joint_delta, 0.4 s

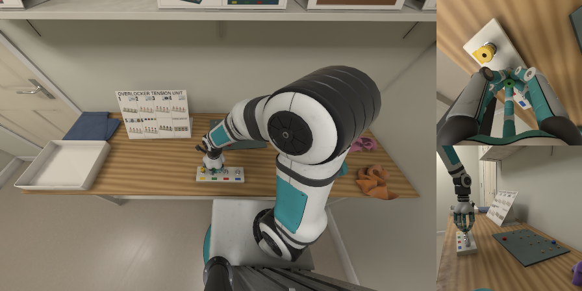R joints -38 13 135 1 32 124, 347 226 73, -1 0 -100, 5 -100 0, 17, tips 0 -17 147, 16 -5 147, 10 14 146, -10 13 147, -16 -5 146. Torso joints 668. Camera 12 192 782, 57 3 -82, 5 -100 0

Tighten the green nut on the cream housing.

R497499502492498919485t500505497i493503496m496494496r504493497l507502497
